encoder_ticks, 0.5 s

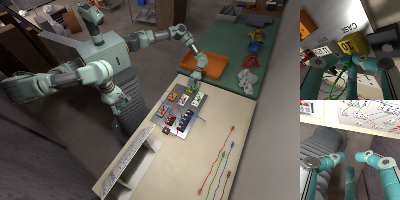R joints 126 30 -104 104 -93 106 -54, 436 -120 400, 0 0 -100, 0 -100 0, 23, tips 0 -19 146, 17 9 147, -17 10 147. L joints 77 80 -114 78 -54 61 61, 403 489 59, 22 -55 -80, -27 76 -59, 8, tips 0 13 145, 11 -1 143, -11 -1 142. Torso joints 437. Base. Camera 858 -159 947, -53 28 -80, 58 81 -10
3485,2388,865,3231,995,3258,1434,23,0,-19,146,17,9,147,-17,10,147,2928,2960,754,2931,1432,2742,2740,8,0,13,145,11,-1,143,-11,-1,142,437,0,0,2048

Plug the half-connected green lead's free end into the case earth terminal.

3485,2389,865,3231,995,3258,1434,23,0,-19,146,17,9,147,-17,10,147,2942,2971,754,2940,1413,2754,2750,9,0,15,145,12,-2,143,-12,-2,142,437,0,0,2048
